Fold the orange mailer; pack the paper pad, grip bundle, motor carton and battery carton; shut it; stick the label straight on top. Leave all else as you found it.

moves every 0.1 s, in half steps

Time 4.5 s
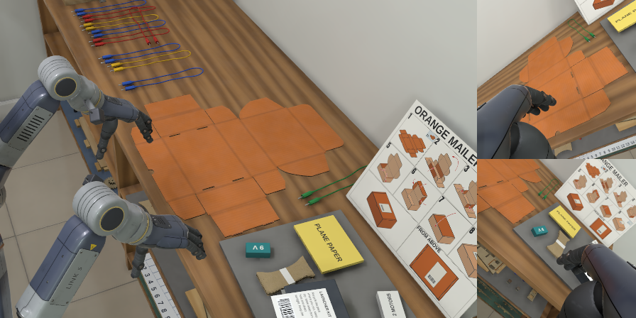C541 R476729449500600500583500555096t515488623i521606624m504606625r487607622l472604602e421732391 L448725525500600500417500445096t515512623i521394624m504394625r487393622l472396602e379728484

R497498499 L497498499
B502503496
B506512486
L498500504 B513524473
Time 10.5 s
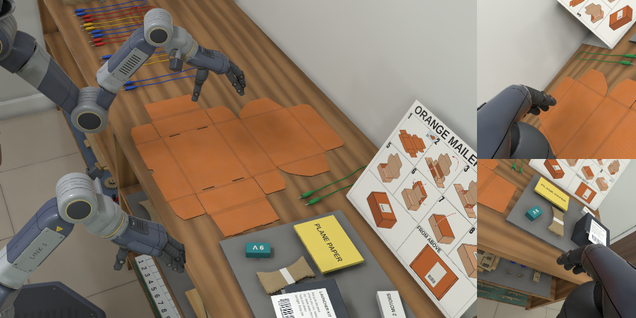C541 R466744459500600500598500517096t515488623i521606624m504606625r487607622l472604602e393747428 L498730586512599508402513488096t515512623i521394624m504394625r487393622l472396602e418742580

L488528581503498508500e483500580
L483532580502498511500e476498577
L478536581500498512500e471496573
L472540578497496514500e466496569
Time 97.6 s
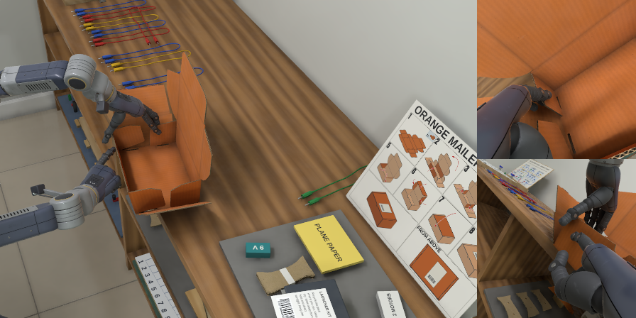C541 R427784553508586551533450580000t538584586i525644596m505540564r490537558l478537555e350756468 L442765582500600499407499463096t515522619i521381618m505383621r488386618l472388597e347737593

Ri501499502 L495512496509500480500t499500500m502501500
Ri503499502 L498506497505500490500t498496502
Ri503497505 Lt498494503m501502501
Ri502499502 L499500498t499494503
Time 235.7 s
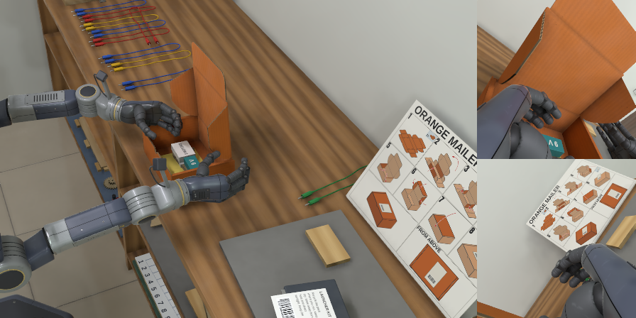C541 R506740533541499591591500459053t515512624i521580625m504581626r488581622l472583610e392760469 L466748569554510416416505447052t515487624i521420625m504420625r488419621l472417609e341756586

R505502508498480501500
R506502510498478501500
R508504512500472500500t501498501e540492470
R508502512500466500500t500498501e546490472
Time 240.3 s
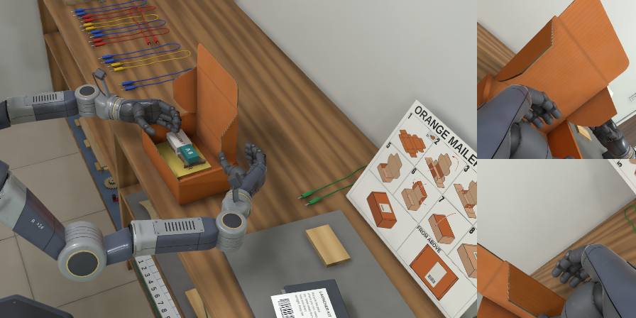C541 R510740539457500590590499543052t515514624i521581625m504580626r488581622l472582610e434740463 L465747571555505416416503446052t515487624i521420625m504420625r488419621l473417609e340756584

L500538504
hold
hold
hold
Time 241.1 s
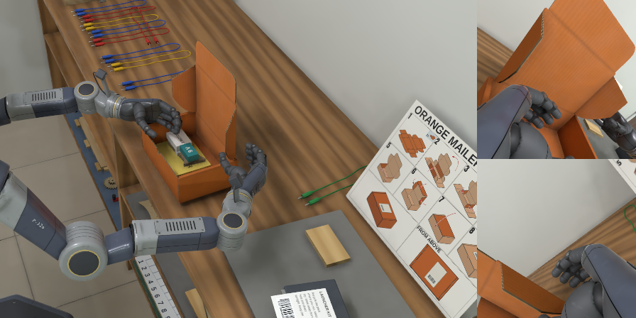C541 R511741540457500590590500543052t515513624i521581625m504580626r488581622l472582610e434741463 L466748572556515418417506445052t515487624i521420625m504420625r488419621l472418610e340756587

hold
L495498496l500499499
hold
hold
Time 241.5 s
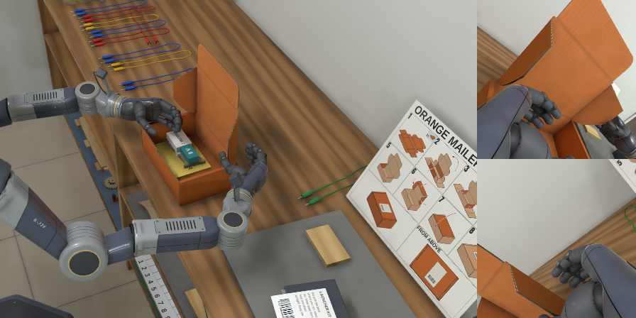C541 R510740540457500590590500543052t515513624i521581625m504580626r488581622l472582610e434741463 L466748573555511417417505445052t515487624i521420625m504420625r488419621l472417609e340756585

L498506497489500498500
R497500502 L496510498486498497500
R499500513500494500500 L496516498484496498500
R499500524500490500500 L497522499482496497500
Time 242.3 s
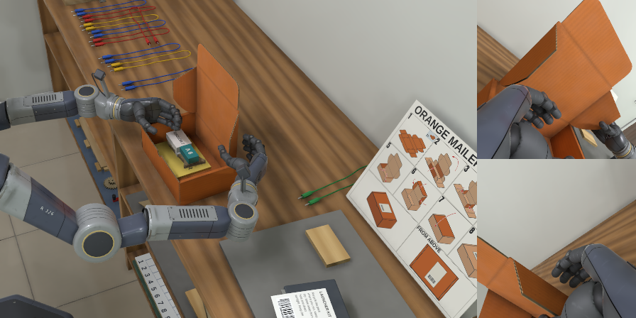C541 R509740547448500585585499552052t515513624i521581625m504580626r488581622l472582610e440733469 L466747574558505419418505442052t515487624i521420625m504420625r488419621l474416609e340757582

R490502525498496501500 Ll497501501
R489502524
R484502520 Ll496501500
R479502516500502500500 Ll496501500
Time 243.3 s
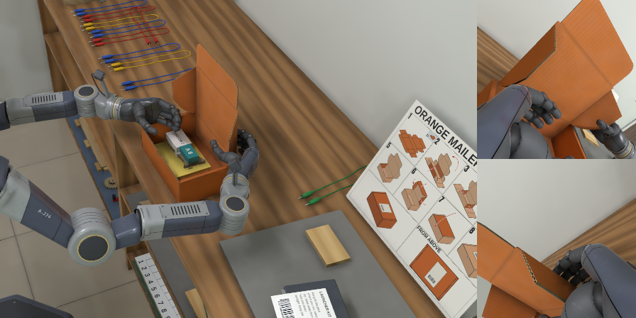C541 R505740552447500585585500553052t515513624i521581625m504581626r488581622l472582610e437737469 L466748574558506419419506442052t515487624i521420625m504420625r488419621l473418609e340757582

R517500463500512500500 Ll496500500
R515500453500516500500
R512502449500518500500
R514502451498520501500 Ll496500500
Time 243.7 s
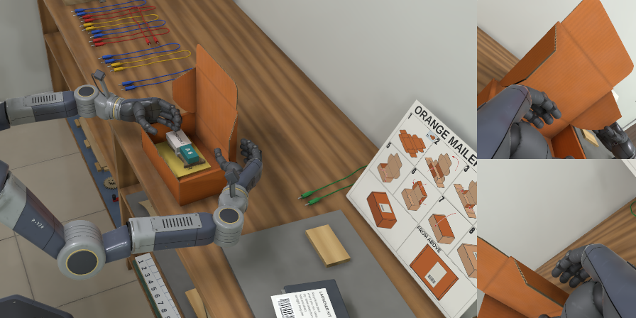C541 R508740542457500590590499543052t515513624i521581625m504581626r488581622l472582610e432742464 L466748574558506419419506442052t515487624i521420625m504420625r488419621l473417609e340757582

R518502455498518501500e477518472
R524502463500518500500 Ll495500500
R530502473500516500500
R533502493500514500500 Ll495500501
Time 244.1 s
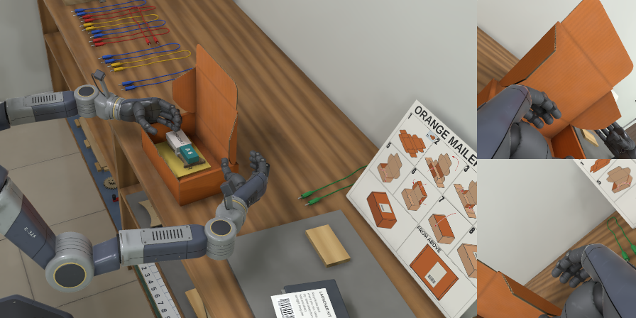C541 R513740533470500595595500530052t515513624i521581625m504581626r488581622l472582610e428745460 L466747574558506419419506442052t515487624i521420625m504420625r488419621l472417609e340757582

R535502511500512500500 Ll497500501
R524502530
R510502538 Ll497501500
R496500538500498500500
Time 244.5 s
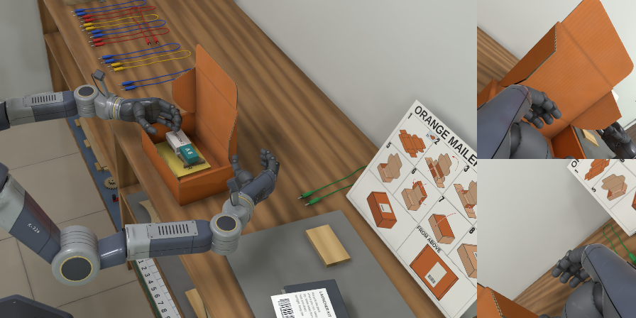C541 R518740537475500597597499525052t515514624i521581625m504581626r488581622l472582610e431743463 L466747574558506419419506442052t515487624i521420625m504420625r488419621l472417610e340757582

R486502533500494500500 Ll495501500
R489502519 Ll495501500
hold
Ll496501500
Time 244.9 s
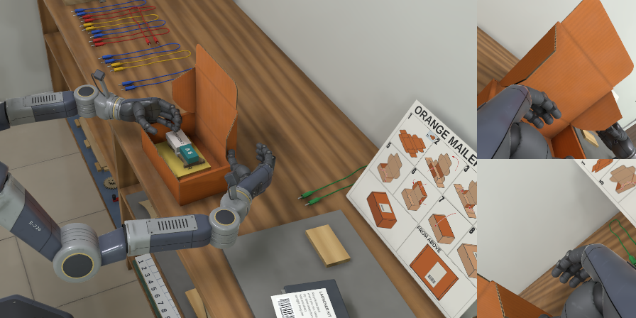C541 R516740541472500596596499528052t515514624i521581625m504581626r488581622l472582610e431743464 L466747574558506419419506442052t515487624i521420625m504420625r488419621l471418610e340757582

hold
R500502507498498501500 Ll497501500
R491504515498494501500 Ll498501500
R482504524500488500500
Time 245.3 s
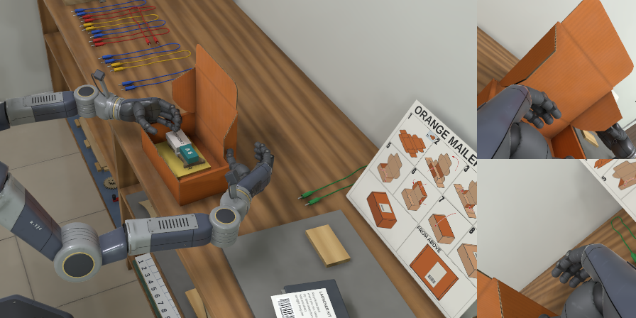C541 R514740542469500595595500531052t515514624i521581625m504581626r488581622l472582610e431743464 L466747574558506419419506442052t515487624i521420625m504420625r488419621l472418610e340757582

R479504526500484500500t500499500 Ll498500500
R479504526500482500500 Ll498500500
R478502529500480500500t500499500 Ll499500500
R480502532500480500500
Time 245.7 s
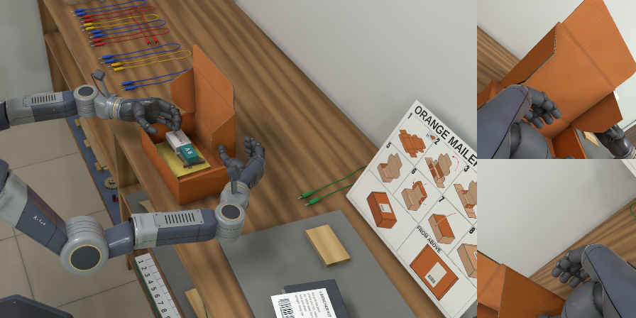C541 R509740547456499590590499544051t515514624i521581625m504581626r488581622l472582610e434741467 L466748574559506419419506442052t515487624i521420625m504420625r488419621l474418609e340757582

R483502532t500498500 Ll499500500
R485502531497496499500
R490502521
R498502511 Ll497500500
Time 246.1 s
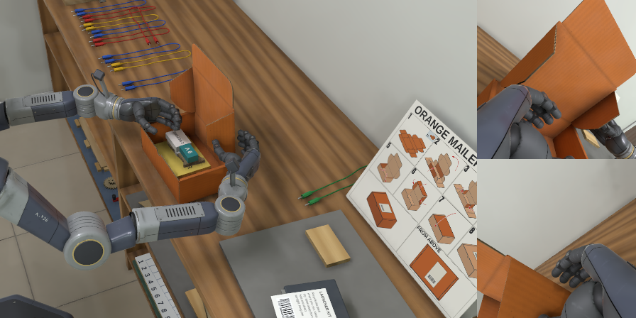C541 R506740551453500588588500547052t515513624i521581625m504581626r488581622l472582610e435740469 L465748574559506419419505441052t515487624i521420625m504420625r488419621l475418609e340757582

Ll497499500
hold
R500502504t500504500i500496500m500495499r500496500l500497500
R496496505t500505500i500495500r500495500l500496500
R493490507m500495500r500495500
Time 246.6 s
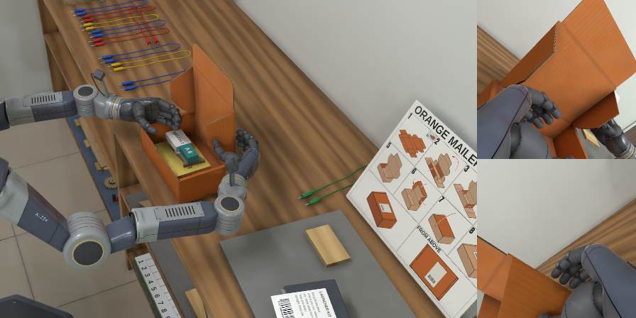C541 R506740552453500588588500547047t515516624i521578625m504577625r488578622l472580610e434740468 L465748574559506419419505441052t515487624i521420625m504420625r488419621l475416609e340757582

R497486507t500504500i500496500m500496500r500495500l500496500
R503486505t500504500i500496500m500499500r500495500l500496500
R508484505i500496500m500501500r500499500l500496500
R509486503t501504500i500496500l500496500e510490494
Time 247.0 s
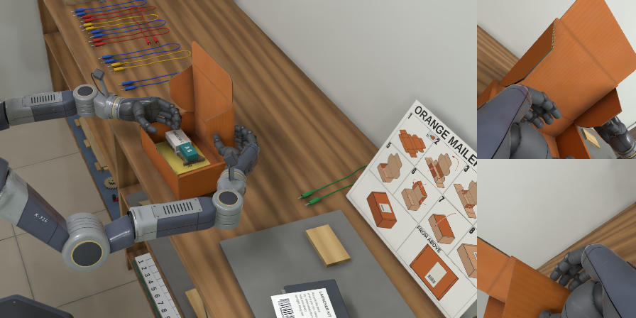C541 R505736552453500588588500547040t514519624i521573625m504575625r487574622l472575609e434740468 L465748575559506420419505441052t515487624i521420625m504420625r488419621l475416609e339757582

R508486505t501504500i500501500m500501500l500496500
R507486507t501504500l500495500
R504486514t501504500l500495500
R501486521t501504500l500495500
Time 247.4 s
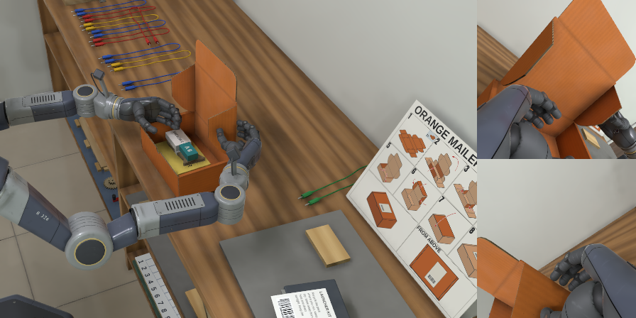C541 R506733553453500588588500547038t514522624i521574625m504576625r488575622l472570609e436738468 L465747575559506420420505441052t515487624i521420625m504420625r488419621l475416609e339757582

R500486522t501504500l500495500
R500486519t501505500l500494500
R502486518l500494500
R504486517t501505500l500494500
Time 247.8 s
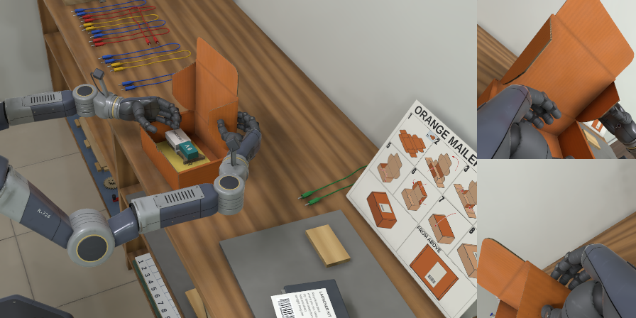C541 R506729556453500588588500547035t514526625i521575625m504576625r488575622l472563610e437738469 L465747575560506420420505440052t515487624i521420625m504420625r488419621l475416609e339757582

R504486514t501505500l500499500 Ll497500500
R503488512i500501500
R503498508t501505500
R503506505501500502500t501505500 L501532480477506498500l497500500
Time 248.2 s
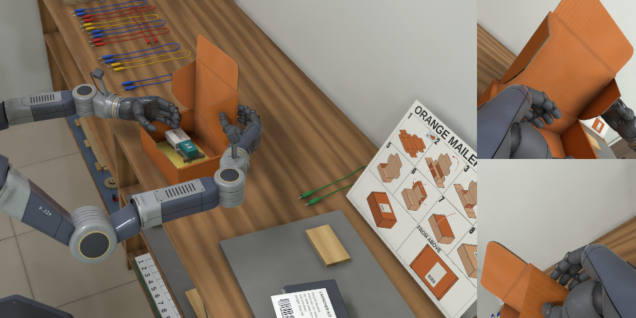C541 R506726558453501588588499547032t515529625i521575625m504576625r488575622l472562610e438737470 L465747576560505420420504440052t515487624i521420625m504420625r488419621l475416609e339757582

R502512503t500506499
R500512504t500506499 Ll496500500
Rt500507499
R500508507 L503532482
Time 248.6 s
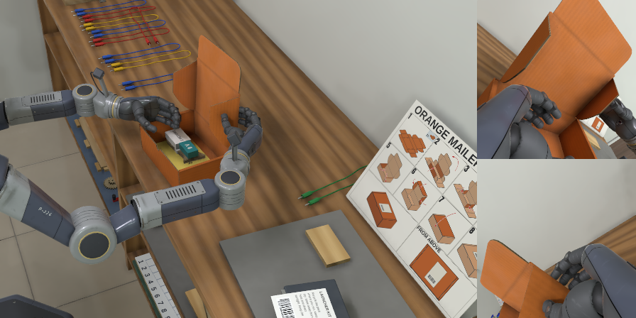C541 R507727558453500588588499547028t515533625i521576625m504576625r488575622l472563610e437737470 L465747576560505420420504440052t515487624i521420625m504420625r488419621l474416609e339757582

hold
Rt500505499
R499508506
R503514501
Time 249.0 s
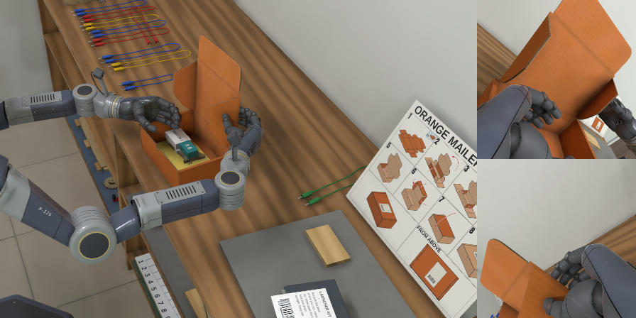C541 R507728558453500588588499547026t515535625i521576625m504576625r488575622l473563610e437737470 L465747575560505420420504440052t515487624i521420625m504420625r488419621l474416609e339757582

R504520495t500505500
R506524491 Ll498501501
R507526488
R507524488t500506499
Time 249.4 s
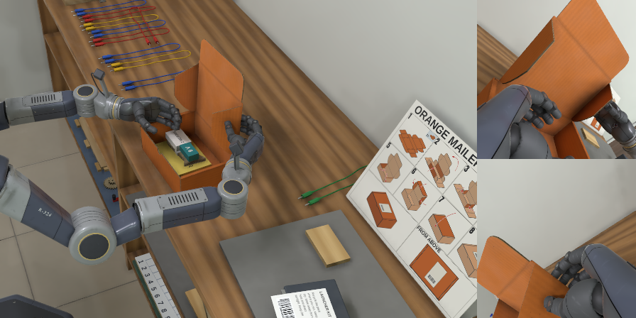C541 R508732555453500588588500547024t515538625i521576625m504576625r488575622l472563610e437737470 L465747574559506419419505441052t515487624i521420625m504420625r488419621l474416609e340757582

R506522491t501509497i499496500m500498500r500498499l500510499
R505514497t502523490i499488498m500494499r500496499
Rt504535480i499480495m500490497r500495499
R500504504t505533480i499480495m500490497r500495499
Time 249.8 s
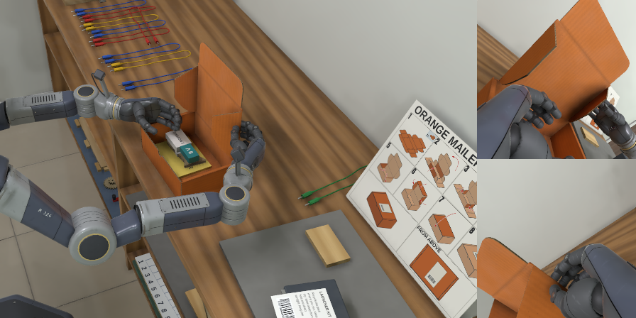C541 R509734553453500588588500547000t516556618i521571625m504572624r488572621l472573609e438737469 L466747574559506419419505442052t515487624i521420625m504420625r488419621l474417609e340757582

Rt503519488m500491497r500495499l500498500
Rt502512493i500481495m500491497r500494499
Rt502513493
Rt502509495i500488497m500494498r500497499
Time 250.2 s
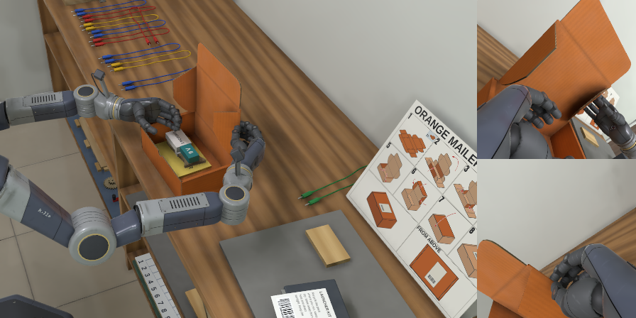C541 R509734553453500588588500547000t516557618i521569625m504569624r487569621l472571609e437737469 L465747574559506419419505442052t515487624i521420625m504420625r488419621l474417609e340757582

Rt500503498i499499499m501500500r500501500l500501500
Rt500500499i499503500m500503500r500503500l500503500
Rt500498499i499504500m500504500r500504500l500504500 Ll498500500
Rt500496500i500504500m500504500r500504500l500505500
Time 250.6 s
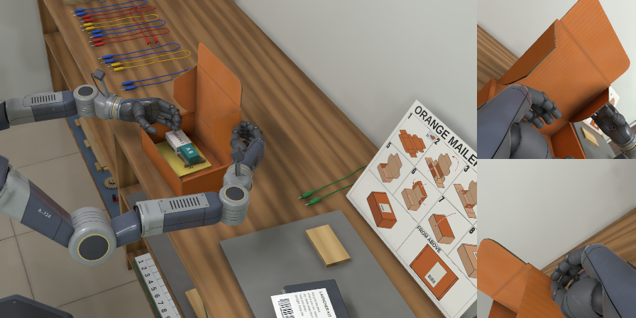C541 R509734553453500588588500547002t517557616i520573625m504573624r487573621l472574609e437737469 L465747574559506419419505442052t515487624i521420625m504420625r488419621l475417609e340757582

Rt499490502i500505500m500505500r500505500l500506500
Rt497464507i500512500m500511500r500510500l500510500
Rt497455507i500509501m500508501r500507500l500506500 Ll497501500
Rt498453504i500504501m500503501r500503500l500501500
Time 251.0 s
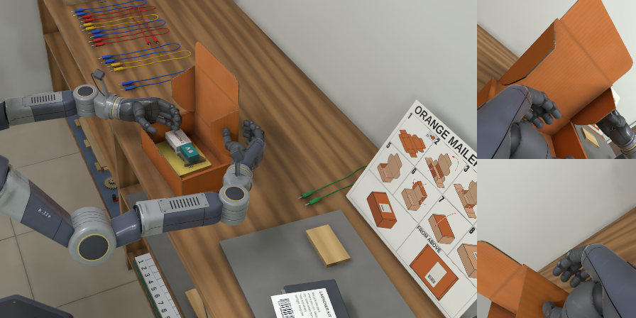C541 R508734553453500588588500547047t515522623i521584625m504583625r487582621l473583609e437737469 L465747574559506419419505441052t515487624i521420625m504420625r488419621l475417609e340757582

Rt500465499i500497500m500497501r500497500
R502504503t500479498i500494500m500495500
R498512501t500491499m500496500 Ll497500500
R494522499500498500500t500503500
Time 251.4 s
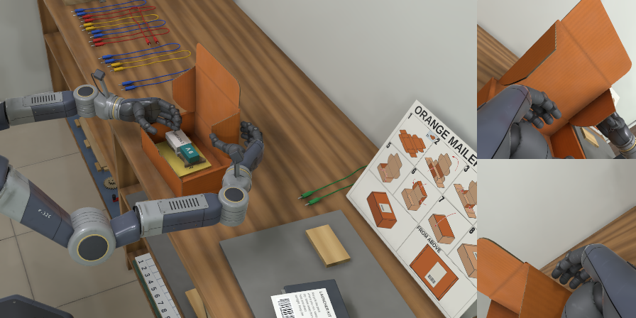C541 R508736553453500588588500547068t515495622i521579625m504578625r487579621l473581609e437737469 L465747574559506419419505442052t515487624i521420625m504420625r488419621l474417609e340757582

R494524499t500507501
R497524502500498500500t500511501 Ll497500500
R499526506t500513501
R500522507t500508501i500496499m500498499r500496500l500495500
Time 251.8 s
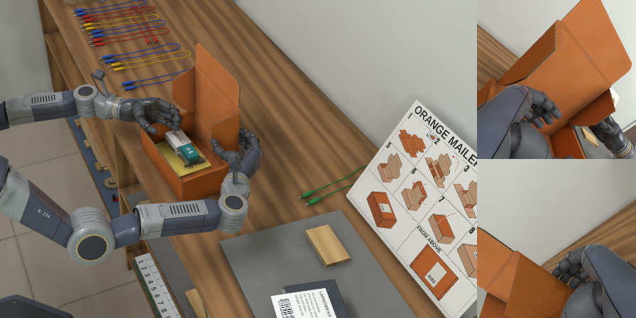C541 R507740553451499587587499549058t516506623i521578626m504578625r487579621l473581609e437738470 L465747574559506419419505442052t515487624i521420625m504420625r488419621l474417609e340757582

R499514506t501522500i500487498m500493499r500494500l500494500
Rt501537495i500480496m500489498 Ll498500500
R502506503t501540493
Rt501540492i499480496m500488497l500497500
Rt501537493i499482496m500489497l500496500 Ll497500500
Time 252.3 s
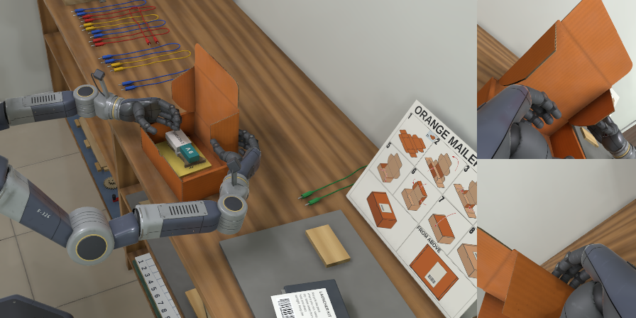C541 R506741553451499587587499549054t517506625i521575625m504576625r487577621l473574609e436738470 L465747574559506419419505442052t515487624i521420625m504420625r488419621l475416609e340757582

R506506498t500525497i500488498m500493498r500497500l500498500
R515504486498502501500t500506500i500497500m500499500r500499500l500502500
R524502470498504501500t500501500i501500500m500499500r500499500
R530500457498510501500t500501500i500499500m500499500r500499500
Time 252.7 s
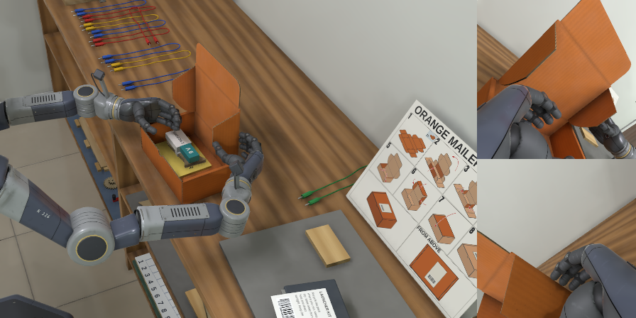C541 R509741549453500588588500547053t517507625i521575625m504576625r487576622l473574609e437737469 L465747574558506419419505442052t515487624i521420625m504420625r488419621l475416608e340757582

R527500457500514500500 Ll497500501
R521502463500514500500i500502500m500502500r500502500l500502500
R520502473500514500500t499503500i500505500m500505500r500505500l500508500e490512478
R525502491500512500500t499506500
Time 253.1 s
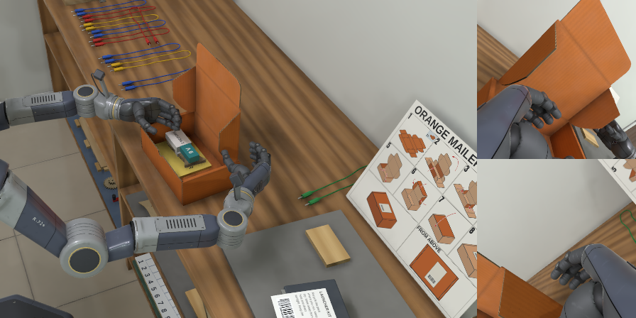C541 R514740541463500593593499537055t517508625i521578625m504579625r487579622l473579609e434740464 L465747574559506419419505441052t515487624i521420625m504420625r488419621l475416609e340757582

R527504504498508501500t498506500
R517502508
R506502506500502500500 Ll497501500
hold
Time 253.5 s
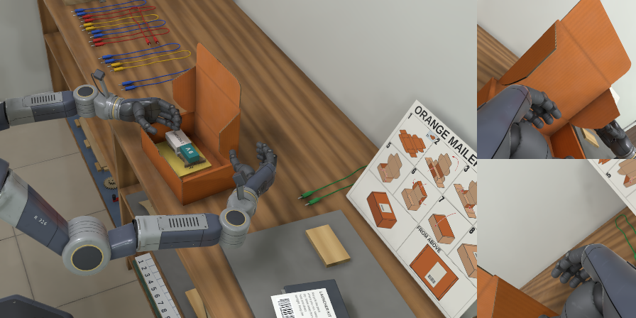C541 R517741542465500594594499535052t515513625i521580625m504580625r487581622l473583609e436739465 L465747574559506419419505441052t515487624i521420625m504420625r488419621l475416609e340757582

Ll496501500
R500502507
R495506518498498501500
R488508526498494501500
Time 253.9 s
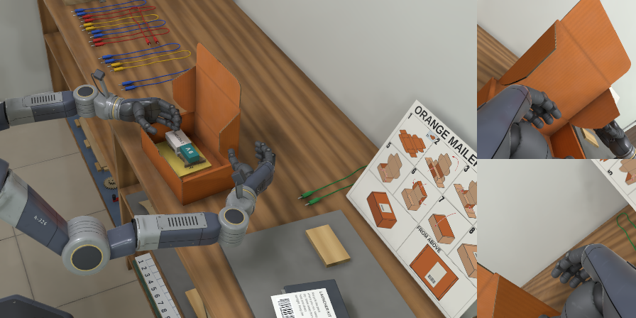C541 R515741543464500593593500536052t515513625i521580625m504580625r487581622l473583609e435739465 L465747574559506419419505441052t515487624i521420625m504420625r488419621l474417609e340757582

R486508530500492500500
R485506529500490500500 Ll498501500
R484504527500486500500
R481504526500484500500
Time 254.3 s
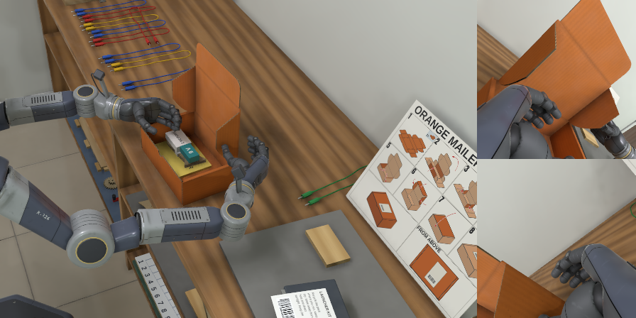C541 R511742549456500590590499544052t515513625i521580625m504580625r487581622l473583609e437737468 L465747574559506419419505441052t515487624i521420625m504420625r488419621l475417609e340757582

R482504528500484500500
R483504530498488501500 Ll497500500
R487502532 Ll497499500
R491502530t500500499
